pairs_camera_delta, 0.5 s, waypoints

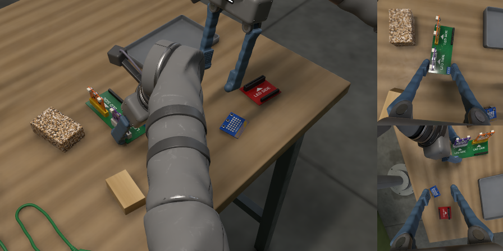R 54 -96 784, -20 77 60, -67 -56 50, 59. L -103 1 844, -33 30 89, 76 -48 44, 59. Camera 651, 1 -67 -75

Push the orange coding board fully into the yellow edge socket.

R: position x=+0 y=+0 z=+0 rotation rx=-0.2 ry=+0.3 rz=+0.2 | L: position x=-17 y=-6 z=+7 rotation rx=+0.6 ry=+0.0 rz=+0.2 grip=-10
